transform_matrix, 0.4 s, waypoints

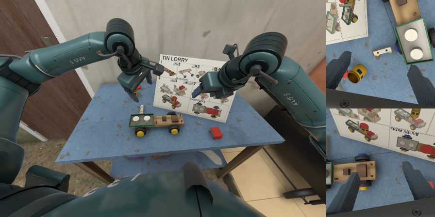R 468 -58 221, 48 29 -83, 41 -91 -8, 66. L 451 179 215, 37 0 -93, -88 32 -35, 88. Base. Head 13 44. Camera 109 18 467, 70 16 -69, 22 -98 0
right matrix: 0.776 0.410 0.479 0.468 0.301 -0.908 0.290 -0.058 0.554 -0.081 -0.828 0.221; gripper: 0.066
left matrix: -0.296 -0.879 0.374 0.451 -0.947 0.320 0.004 0.179 -0.124 -0.353 -0.928 0.215; gripper: 0.088
base: 0.000 0.000 0.000
head: 0.221 0.767

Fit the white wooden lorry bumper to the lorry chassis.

right matrix: 0.814 -0.296 0.500 0.452 -0.287 -0.953 -0.098 -0.112 0.505 -0.064 -0.861 0.187
left matrix: 0.401 -0.803 0.440 0.486 -0.916 -0.361 0.175 0.198 0.018 -0.473 -0.881 0.223
head: 0.219 0.767
